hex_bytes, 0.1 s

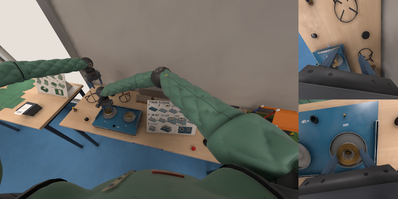R -371 762 525, -2 99 -14, -100 0 9, 66. L -464 598 690, 1 100 0, 65 -1 76, 66. Base. Head -4 49. Camera 859, 0 76 65, 100 -1 0

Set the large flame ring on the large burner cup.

80080080080080080032D800800800800800800581800800800800800
